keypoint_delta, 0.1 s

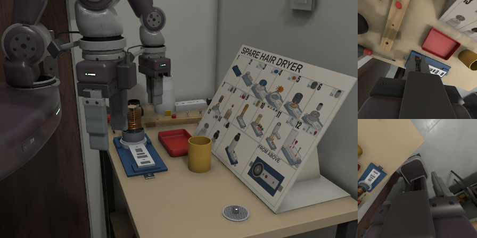R -113 227 542, 0 100 0, -22 0 -97, 71. L -68 309 977, 1 100 0, 56 0 -83, 14. Base. Camera 429, 0 35 94, 100 0 0

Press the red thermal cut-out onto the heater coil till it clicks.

R500500500500500500500500500 L472469471490499510506499486 B500500500
